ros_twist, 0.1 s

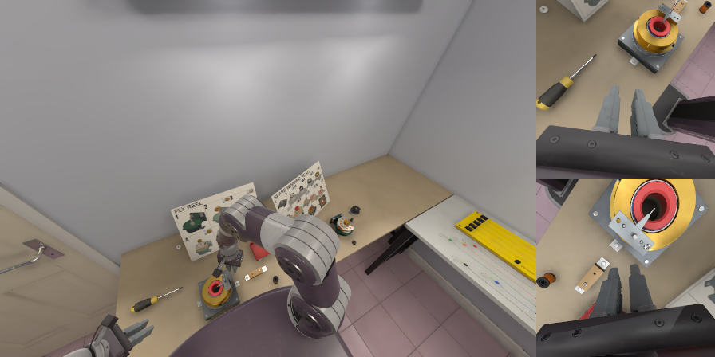R 352 -31 123, -7 8 -99, 61 80 2, 16. L 274 286 184, 30 -54 -78, -87 -50 1, 20. Base. Camera 15 -34 950, 65 -33 -69, -45 -89 0

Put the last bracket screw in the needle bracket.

right_twist: {linear: {x: -0.022, y: -0.204, z: -0.093}, angular: {x: -0.16, y: -0.09, z: 0.23}}
right_gripper: {position: 0.016}
left_twist: {linear: {x: 0.000, y: 0.000, z: 0.000}, angular: {x: 0.00, y: 0.00, z: 0.00}}
left_gripper: {position: 0.020}
cmd_vel: {linear: {x: 0.000, y: 0.000}, angular: {z: 0.00}}
